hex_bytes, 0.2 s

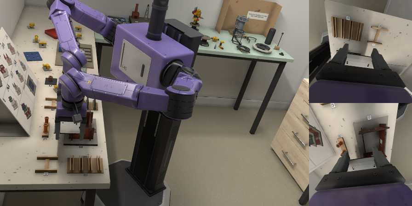R -189 747 1067, -1 100 1, 98 1 19, 70. L -154 745 899, 0 100 -2, -98 0 -20, 70. Base. Camera 863, 10 53 84, 98 -19 0

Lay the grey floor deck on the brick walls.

9978FB7CF80080080041667370A7D2800800800425800800800
